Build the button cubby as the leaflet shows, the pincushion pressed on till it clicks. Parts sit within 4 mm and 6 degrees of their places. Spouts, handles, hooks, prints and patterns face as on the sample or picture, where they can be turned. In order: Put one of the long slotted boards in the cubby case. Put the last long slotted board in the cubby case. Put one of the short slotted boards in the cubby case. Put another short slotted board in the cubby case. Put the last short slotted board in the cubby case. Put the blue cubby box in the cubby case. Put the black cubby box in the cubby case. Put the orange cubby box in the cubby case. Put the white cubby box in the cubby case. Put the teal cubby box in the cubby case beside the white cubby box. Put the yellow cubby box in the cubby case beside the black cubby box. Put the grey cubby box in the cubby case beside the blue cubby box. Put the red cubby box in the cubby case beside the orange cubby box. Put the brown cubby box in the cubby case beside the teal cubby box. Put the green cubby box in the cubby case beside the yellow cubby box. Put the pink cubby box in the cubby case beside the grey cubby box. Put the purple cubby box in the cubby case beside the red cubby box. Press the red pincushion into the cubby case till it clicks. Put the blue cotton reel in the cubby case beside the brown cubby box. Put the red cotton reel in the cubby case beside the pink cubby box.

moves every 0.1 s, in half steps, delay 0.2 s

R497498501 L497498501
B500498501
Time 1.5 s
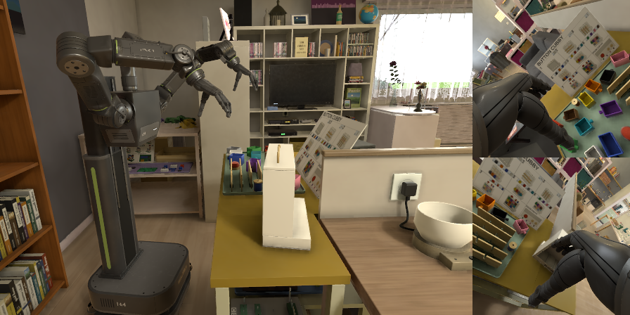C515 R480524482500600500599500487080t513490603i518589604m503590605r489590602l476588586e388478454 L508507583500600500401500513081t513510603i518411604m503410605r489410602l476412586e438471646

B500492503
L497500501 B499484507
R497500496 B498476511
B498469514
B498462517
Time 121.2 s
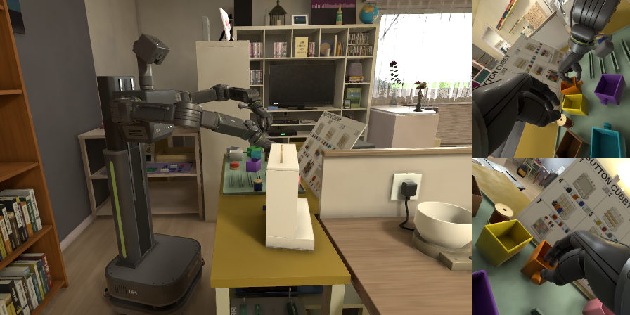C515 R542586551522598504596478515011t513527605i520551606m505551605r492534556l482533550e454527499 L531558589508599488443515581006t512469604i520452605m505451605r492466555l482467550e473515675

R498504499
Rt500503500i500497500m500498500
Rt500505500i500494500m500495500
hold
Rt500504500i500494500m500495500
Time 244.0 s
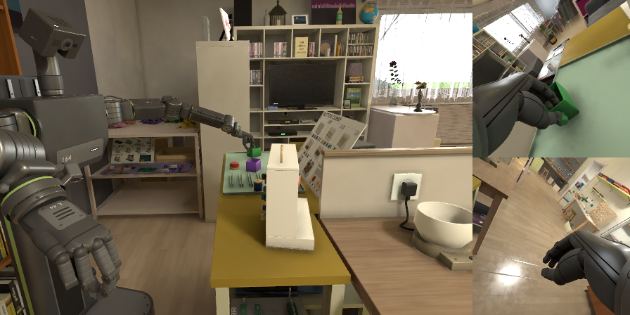C515 R457557322513599494591486461006t512530604i520549606m506549605r492534555l482533550e355524341 L514588618518597513422522441010t513472604i520449605m505449605r492466556l482467550e418527582

Lt500497501i500505500m500505500
Lt500495500i500506500m500505500
Lt500494500i500506500m500506500
Lt500494500
Lt501494498i499503499m499502499r500500499
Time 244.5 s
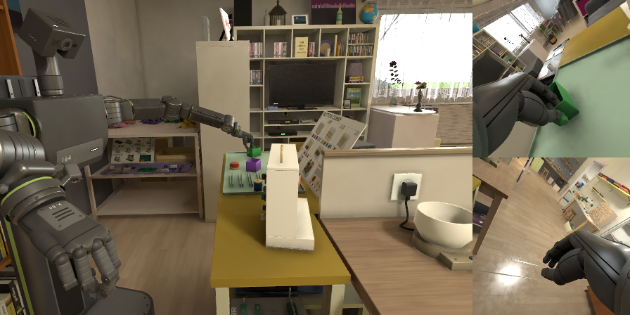C515 R457558322513599494591486461006t512530604i520549606m506549605r492534555l482533550e355524341 L514588618518598513422522441001t513469605i521455606m506454606r492466556l482467550e418527582

Lt501489495i498505497m499504496r500500498l500500498
Lt502485493i497506496m499506495r500500497
Lt502486494l501500498
L496496498t502486495i498508498m499507497r500500498l501499498
L497488496i498508498r500500498
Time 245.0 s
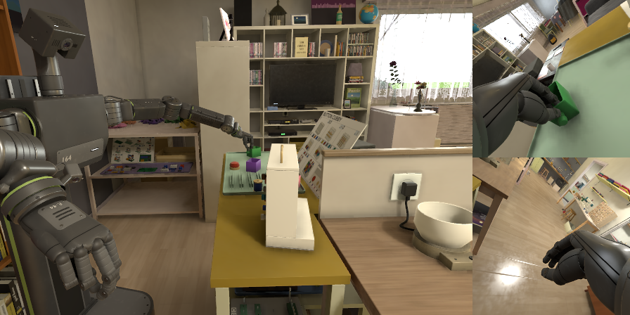C515 R457558322513599494591486461006t512530604i520549606m506549605r492534555l482533550e355524341 L514588619518598513422522441000t512467604i520456605m505455605r492466554l482467549e418527582

L497478489501502498500i498509497r500500498l500500498
L496466469501504498500
L495458443500508500500r500500498l500500498
L493458412500514500500
L493462387500518500500e474484515
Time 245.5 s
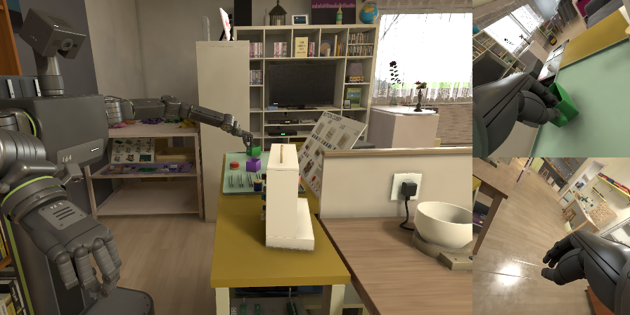C515 R457557322513599494591486461006t512530604i520549606m506549605r492534555l482533550e355524341 L514585617518597514422523442000t512467604i520456606m504456605r492466551l482466546e417526583

L492468371500520500500t502486495r500499498l500499498e479486509
L491470365500520500500e490488506
L491472365500520500500
L491470365499520502500
L491470365497520501500r500499499
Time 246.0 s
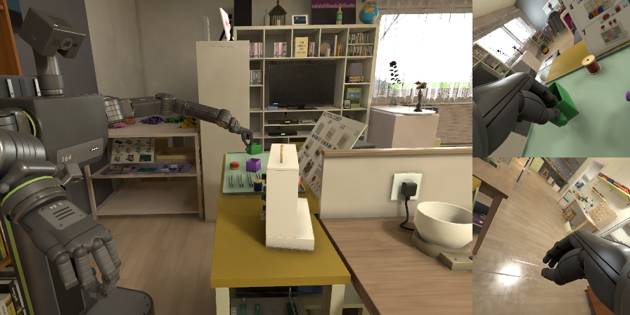C515 R457558322513599494591486461006t512530604i520549606m506549605r492534555l482533550e355524341 L513578593520597512415523452000t512467604i520456606m504456605r492466548l482465544e411523587

L492470364497520501500
L491472365500520500500e528482481
L492472364500520500500
L492470366500520500500
L492470366499522502500
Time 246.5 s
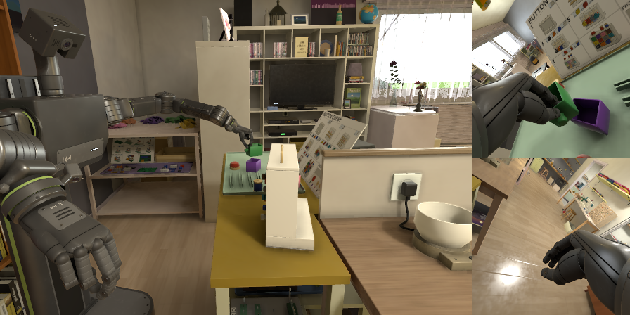C515 R457558322513599494591486461006t512530604i520549606m506549605r492534555l482533550e355524341 L511571563521597509409523465000t512467605i520456606m504456605r492465547l482465543e413521585

L491472368499522502500
L491472368499520502500e548472458
L490472367498520499500
L491470368498520499500
L492470366498520499500
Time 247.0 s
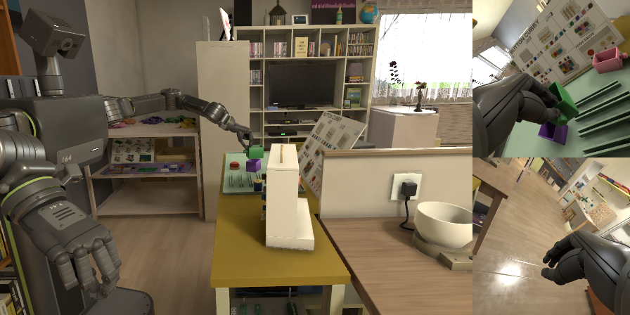C515 R457558322513599494591486461006t512530604i520549606m506549605r492534555l482533550e355524341 L509564530522597505405523481000t512467605i520456606m504456605r492465547l482465543e424515576

L491470368500520500500t501486495r500499499e555476432
L491470368500520500500e550470427
L491470368500520500500
L491470368499520502500
L491470368497520501500
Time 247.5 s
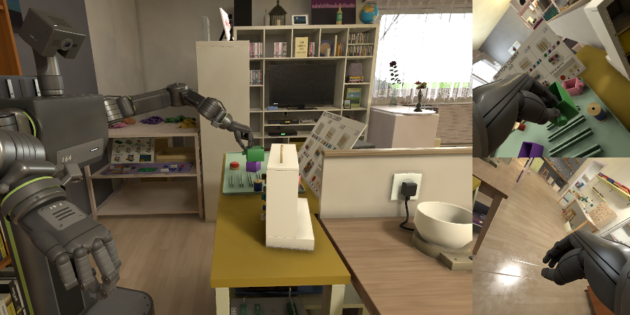C515 R457558322513599494591486461006t512530604i520549606m506549605r492534555l482533550e355524341 L508559503523597502403523494000t512467605i520456606m504456605r492464547l482465543e433511565

L490470370498520499500e537480413
L493472374498520499500e533478409
L499474388498518499500
L504478409498514499500
L509486441
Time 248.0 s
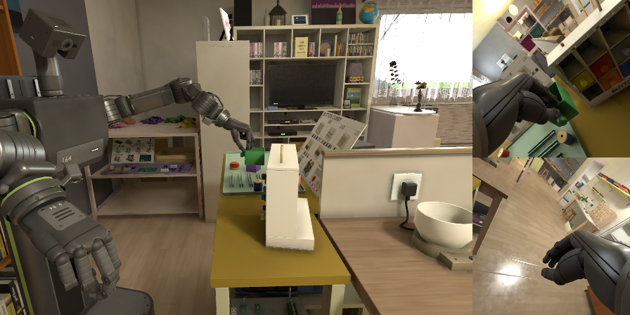C515 R457558322513599494591486461006t512530604i520549606m506549605r492534555l482533550e355524341 L506552471522598498403522510000t512467605i520456606m504456605r492464547l482465543e443505542

L512492470498504499500
L509496491
hold
hold
hold
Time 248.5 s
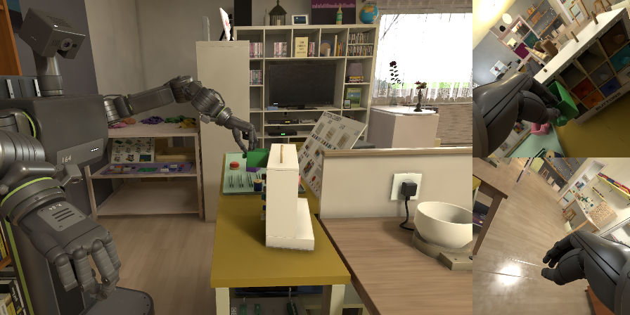C515 R457558322513599494591486461006t512530604i520549606m506549605r492534555l482533550e355524341 L508550460522597497404522515000t512467605i520456606m504456605r492464547l482465543e445505535

hold
hold
Lm501508496
L499498506
hold
hold
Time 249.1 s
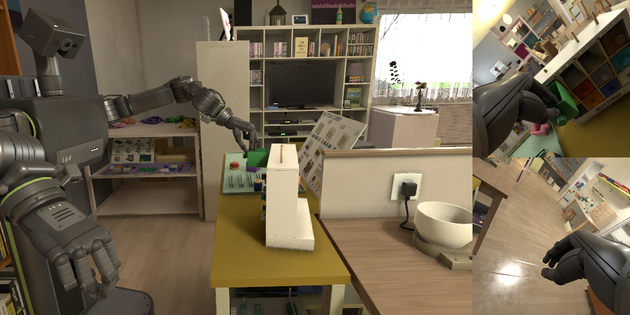C515 R457558322513599494591486461006t512530604i520549606m506549605r492534555l482533550e355524341 L508550460522597496404522515000t512467605i520456606m505456605r492464547l482465543e445505536

Lm498507496
hold
hold
L501500503500498500500
L503502504498494499500
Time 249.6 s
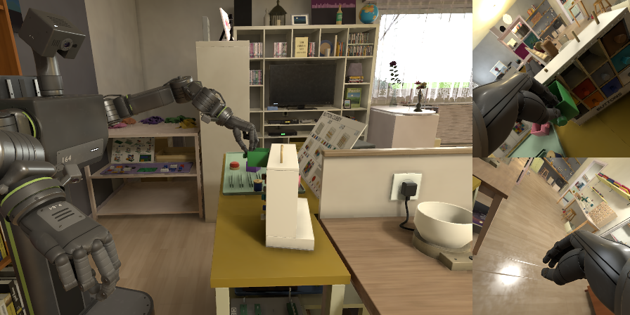C515 R457558322513599494591486461006t512530604i520549606m506549605r492534555l482533550e355524341 L508550461522597496404523515000t512467605i520456606m506456605r492464547l482465543e445505536

L508504502498492499500
L512502499498492499500
L512500499
L512498499
hold
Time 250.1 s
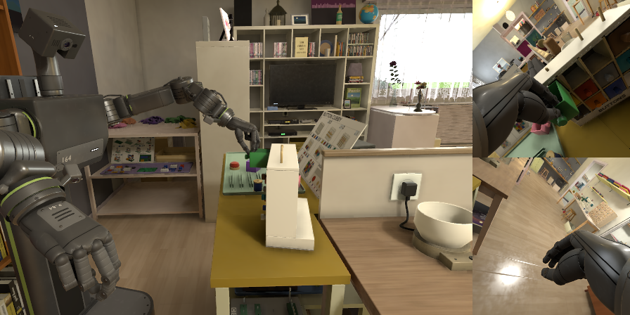C515 R457558322513599494591486461006t512530604i520549606m506549605r492534555l482533550e355524341 L510550461523597497403523510000t512467605i520457606m506456605r492464547l482465543e445506535

hold
hold
hold
L506500501499500497500
L515500501499500493500
L529500497496500482500
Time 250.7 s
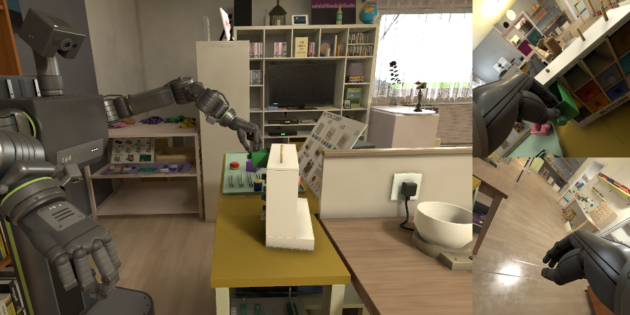C515 R457558322513599494591486461006t512530604i520549606m506549605r492534555l482533550e355524341 L512550460523597497403523510000t512467605i520457606m506456605r492464547l482465543e446506533

L536500497494500469500
L533500497493500462500t502486495i499506498m499508496e505516496
L526500498495502463500t501489496i499505498m499506497
L512498499499506468500t500496499i500502499m500502499
L502494501501510473500t500501500i499500500m500500499
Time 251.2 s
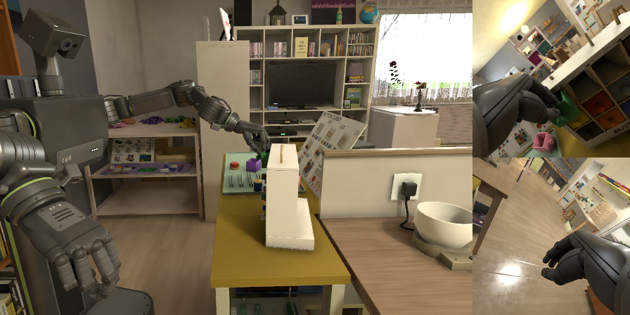C515 R457558322513599494591486461006t512530604i520549606m506549605r492534555l482533550e355525341 L519551459540592494409540509000t512467605i520456606m506455606r492464547l482465543e447508532

L496492503501508473500t500502500i499499500m500499500
L495490502498506474500t500502500i500499500m500498500
L495488502498502478500t500502500i500498500m500498500
L494486503498500487500t500502499i500497499m500497499
L488488505
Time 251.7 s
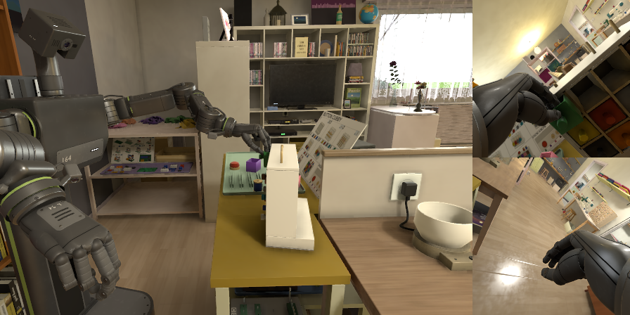C515 R457558322513599494591486461006t512530604i520549606m506549605r492534555l482533550e355525341 L520549459558581491420558513004t512470605i520454606m506453606r492464547l482465543e447511535

L480492507t501500500i500497500r500501501l500500501
L467500510i500498500r500502505l500501503e496492512
L456508510501500503500r500501504
L454524509501500510500r500502504l501501505
L464534508502500517500r500501504l500500503
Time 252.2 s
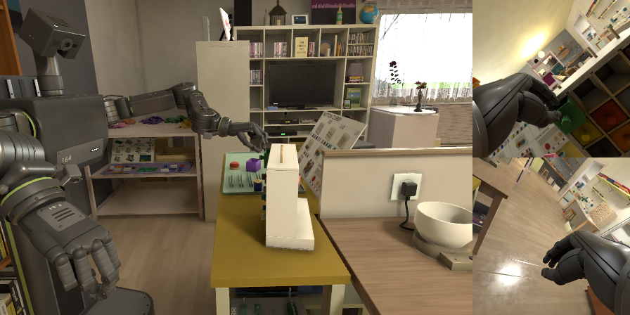C515 R457558322513599494591486461006t512530604i520549606m506549605r492534555l482533550e355524341 L515548460561579490422561513008t512471605i520451605m506451605r492466550l482466545e446511538

L486538504503500520500i500501500
L509532500502500517500r500499503l500500501
L526520498501500512500r500499502l501501502
L534508496501500507500
L529500497
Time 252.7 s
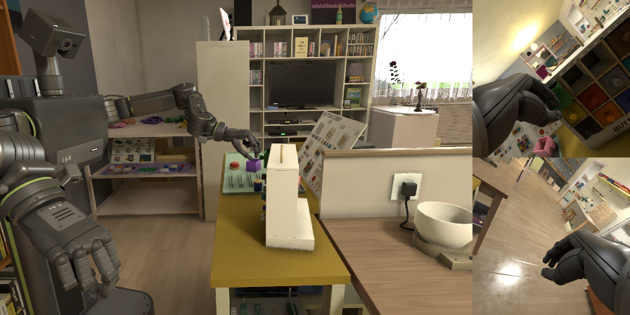C515 R457558322513599494591486461006t512530604i520549606m506549605r492534555l482533550e355524341 L512555460551585492416552514007t513471605i520451605m506451605r492466554l482466549e446512538

L519498499e502498488
L509498500e501494489
Le501498494
hold
hold
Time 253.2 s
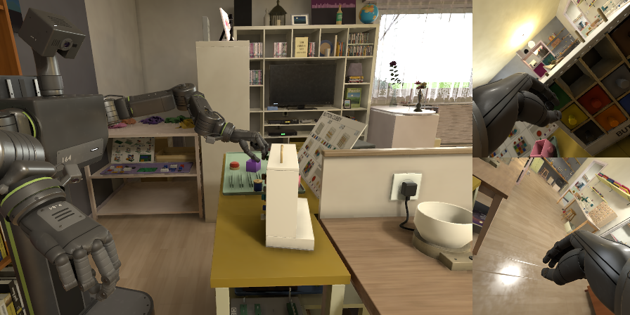C515 R457558322513599494591486461006t512530604i520549606m506549605r492534555l482533550e355524341 L517555459550587492415550514007t513471605i520452605m506451605r492466555l483467550e447512535

hold
L493492505
L486482504
L484460505
L486438504
L496418503e490458501
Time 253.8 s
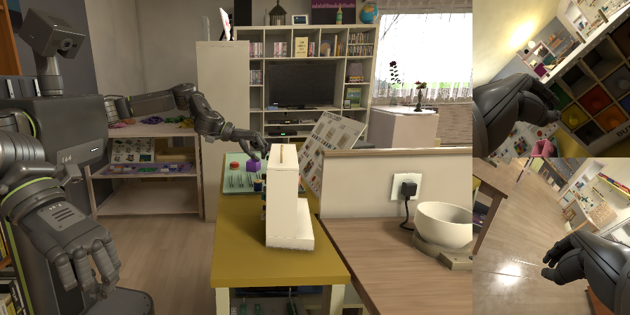C515 R457558322513599494591486461006t512530604i520549606m506549605r492534555l482533550e355524341 L517554460550586492415550514007t513471605i520452605m506451605r492466555l483467550e447512536

L506410501e489454494
L512420499e491460491
L510440499
L506466501
hold
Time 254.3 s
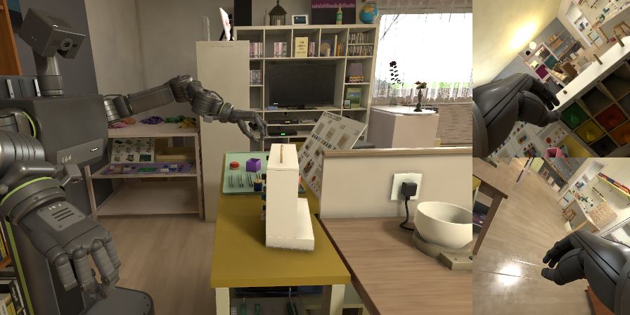C515 R457558322513599494591486461006t512530604i520549606m506549605r492534555l482533550e355524341 L516539460550587492415550514007t513471605i520452605m506451605r492466555l483467550e444503536

hold
L498498504
hold
hold
B502506500
B504516500
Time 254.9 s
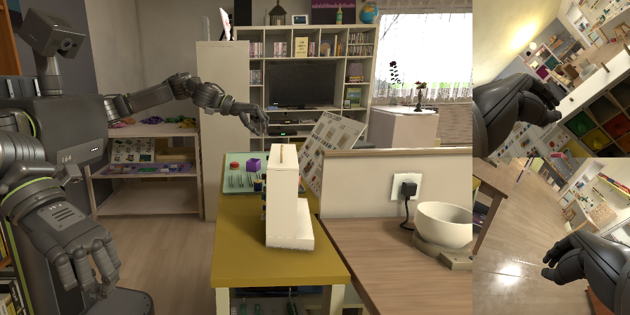C515 R457558322513599494591486461006t512530604i520549606m506549605r492534555l482533550e355524341 L517534459550587492415550514007t513471605i520452605m506451605r492466555l483467550e444502536

B507529500
B510540501
B513549502
B515556502
B516561501
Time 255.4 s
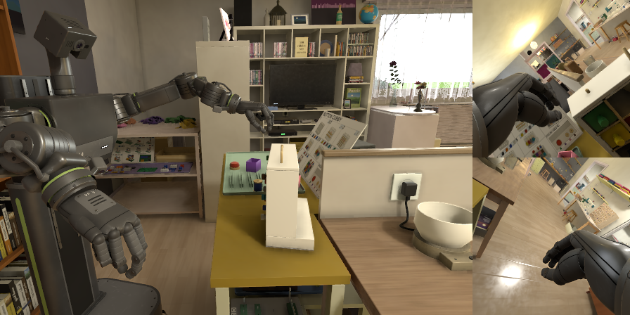C515 R465557338513599494591486461006t512530604i520549606m506549605r492534555l482533550e364524356 L525534475550586492415550513007t513471605i520452605m506451605r492466555l483467550e452502552

B516564501
B516564501
B516563501
B516559501
B514552501
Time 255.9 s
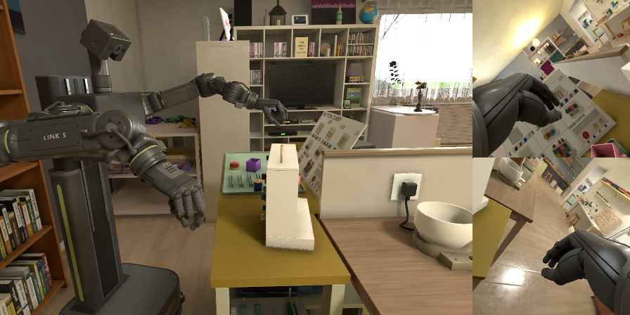C515 R480557365513599494591486461006t512530604i520549606m506549605r492534555l482533550e376524380 L540534503550586492415550513007t513471605i520452605m506451605r492466555l483467550e464502576

B512544501
B509534501
B506523501
B502511500
hold
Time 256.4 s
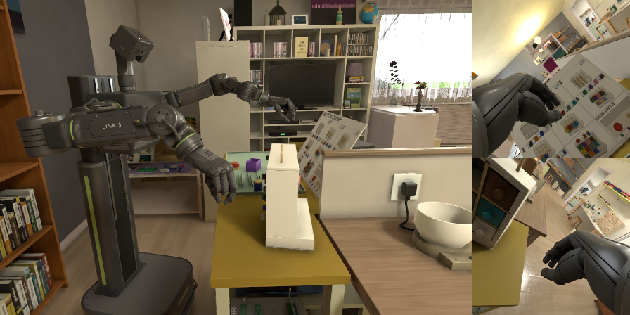C515 R492557388513599494591486462006t512530604i520549606m506549605r492534555l482533550e389524404 L552535526550587492414550513007t513471605i520452605m506451605r492466555l483467550e477502600

hold
hold
hold
hold
hold
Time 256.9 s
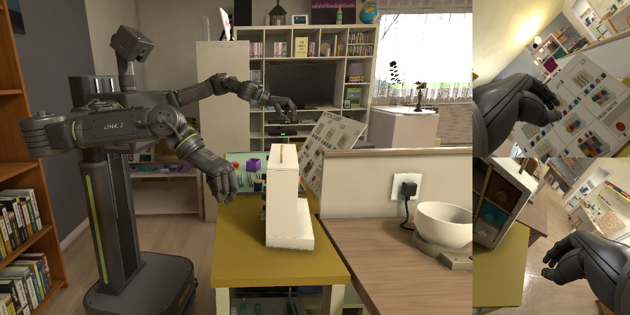C515 R492558388513599494591486462006t512530604i520549606m506549605r492534555l482533550e391524407 L552534526550586493415550513007t513471605i520452605m506451605r492466555l483467550e478502603

hold
hold
hold
hold
R498486504500498500500t500498500i500502500m500501500 L490500510503508504500
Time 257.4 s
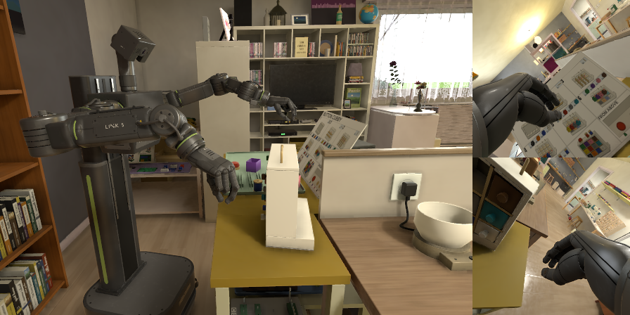C515 R493558389513599494591486462006t512530604i520549606m506549605r492534555l482533550e391524407 L552534527550586493414550513007t513471605i520452605m506451605r492466555l483467550e478502603

R498474504500494500500t500493500i500507500m500507500 L479504518504518509500
R500452504499488497500t500492500i500508500m499508500 L461508534509536516500
R501436512499484497500 L445512548513552523500
R510424528499480497500 L433514557516564529500
R521422550501480498500m500501500 L428516559517568532500
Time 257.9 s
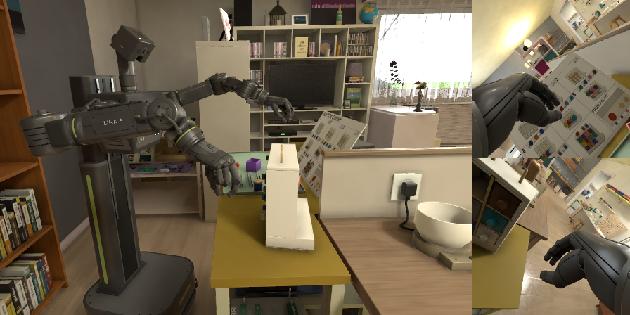C515 R493553389514599495593485466019t512524604i520555605m505556605r492534555l482533550e391524407 L548536530543590490414544527007t513471605i520452605m506451605r492466555l483467550e476501608

R534424575501482498500 L429516557517568532500
R543430593501484498500 L435514554514564528500
R548432605499484497500 L446510541510554524500e480512537
R550438609499484497500 L462508529507540517500e491514520
R551448612499484497500 L477502517505522512500e496504507
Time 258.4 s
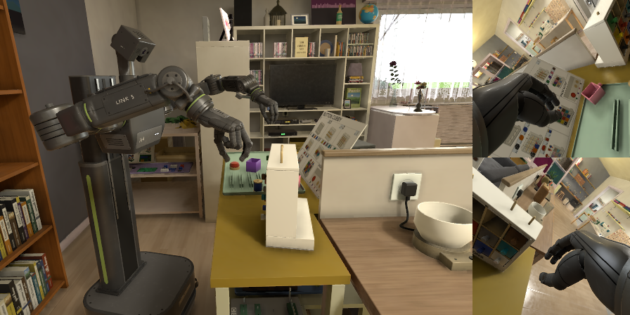C515 R499536403516599497596484479023t512522604i520557606m505557605r492534555l482533550e397520408 L532540542516598488431520570007t513471605i520452605m506451605r492466555l483467550e468503626

R552462614501484498500e568474525 Le500502500
R554474620501484498500e568476530
R555484622501484498500
R555496622499484497500 L497500501
R555506621499482497500
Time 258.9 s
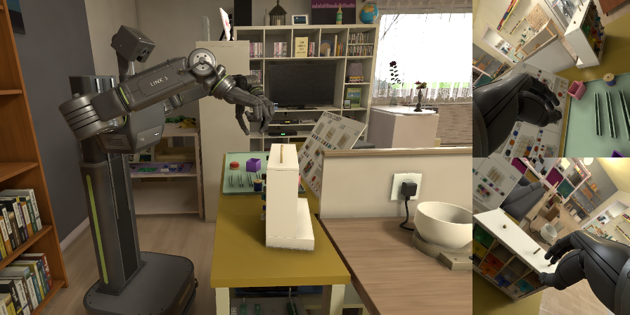C515 R512527428517599499598483491023t512522604i520557606m505557605r492534555l482533550e412515413 L529540545508599489440514579007t513471605i520452605m506451605r492466555l483467550e467504629

R555522618499482497500
R552534614502484496500
R551544612502484496500e562510545
R550552611502484496500e562510549
R549558608501484498500
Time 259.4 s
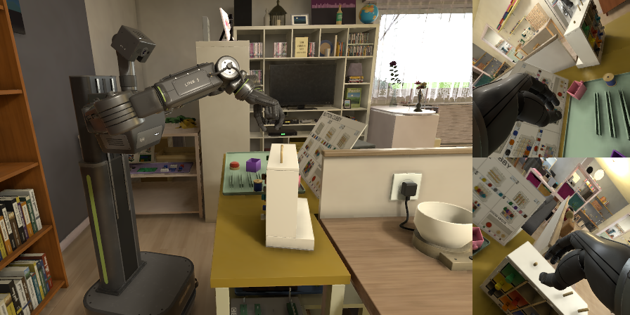C515 R526532457518598501598481505023t512522604i520557606m505557605r492534555l482533550e430515423 L529540545508599489440514579007t513471605i520452605m506451605r492466555l483467550e467504629

R546568604501486498500
R545576597499486497500
R543584593500486496500
R540588590500486496500
R539592587501488498500
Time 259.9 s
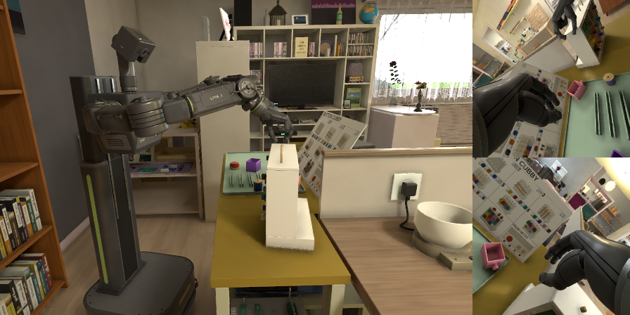C515 R536546477519598503597481515023t512522604i520557606m505557605r492534555l482533550e440519432 L529540545508599489440514579007t513471605i520452605m506451605r492466555l483467550e467504629

R537590579501488498500
R531588569501488498500e535544562
R522582548500486496500e520538543
R512576529500486496500
R504572509500486496500
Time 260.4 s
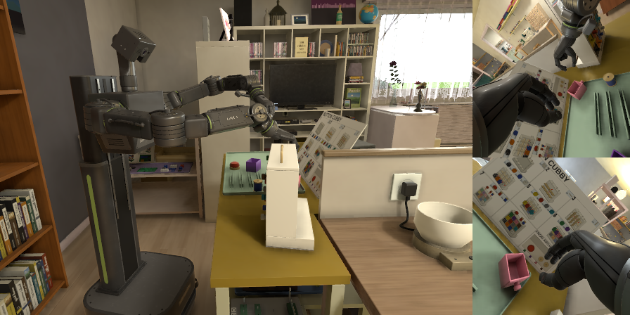C515 R546567497520598506594479526023t512522604i520557606m505557605r492534555l482533550e451530448 L529540545508599489440514579007t513471605i520452605m506451605r492466555l483467550e467503629

R499564502501486498500
R497552496501488498500
R496536498501492498500
R496518498
hold
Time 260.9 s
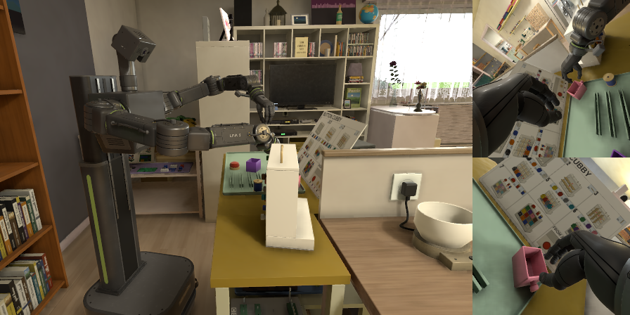C515 R547580498521598508591478534023t512522604i520557606m505557605r492534555l482533550e451536449 L529541545508599489440514579007t513471605i520452605m506451605r492466555l483467550e467504629

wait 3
L496498498
R497498496 L496498495
R496498495
L497498496
hold
hold
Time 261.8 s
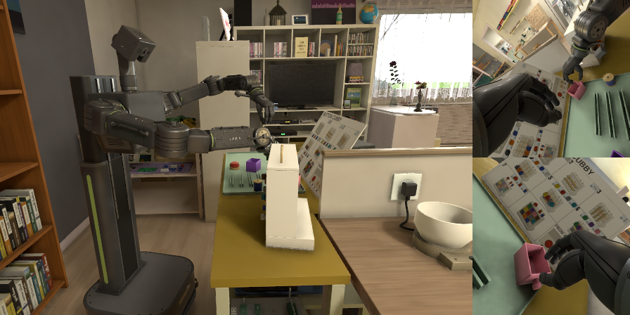C515 R546582497521597508591477535023t512522604i520557606m505557605r492534555l482533550e451538449 L528540545508599489440514579007t513471605i520452605m506451605r492466555l483467550e467503629

R497506501500498500500
R495514502
R495522502
R496528500
R496526500
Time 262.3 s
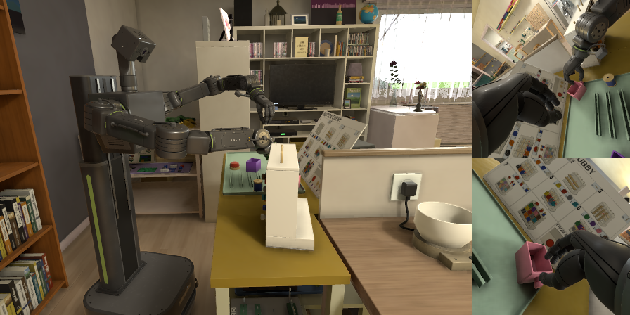C515 R546584498521597508591478536023t512522604i520557606m505557605r492534555l482533550e450539449 L529540545508599489440514579007t513471605i520452605m506451605r492466555l483467550e467503628

R496520498
hold
R498504499
R497500501
Rt500504500i500494500m500495500
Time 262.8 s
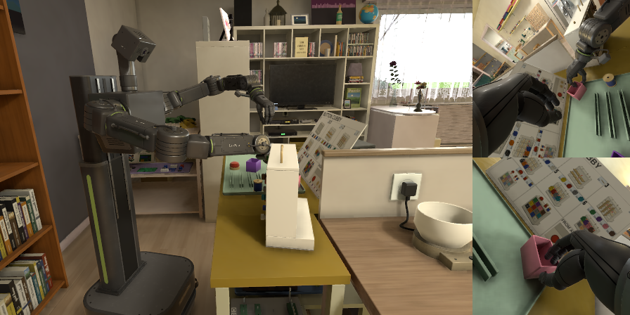C515 R546588498521597508591478536023t512522604i520557606m505557605r492534555l482533550e450541450 L529540545508599489440514579007t513471605i520452605m506451605r492466555l483467550e467503628

hold
Ri500494500m500495500
Rt500503501i500494500m500495500
Rt500503501i500494500m500495500
Rt500504500i500494500m500495500
